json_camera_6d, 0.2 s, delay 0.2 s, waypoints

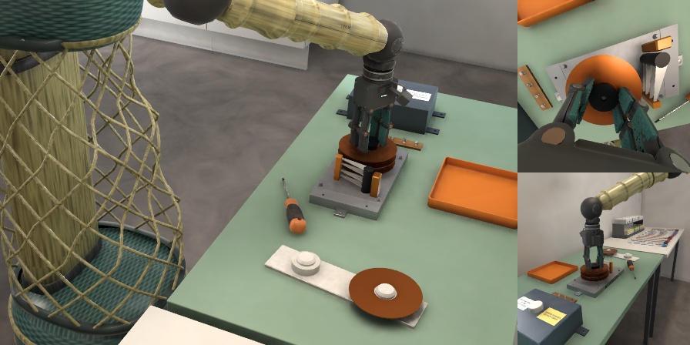R 245 -77 1580, -3 84 55, -84 27 -46, 44. Camera 1701, 3 -84 -54
{"arm": {"position": [0.245, -0.077, 1.580], "rotation": [0.537, 0.475, -0.697, -0.843, 0.271, -0.464], "gripper": 0.044}}

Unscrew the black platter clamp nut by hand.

{"arm": {"position": [0.244, -0.076, 1.580], "rotation": [0.982, 0.128, -0.141, -0.188, 0.530, -0.827], "gripper": 0.034}}
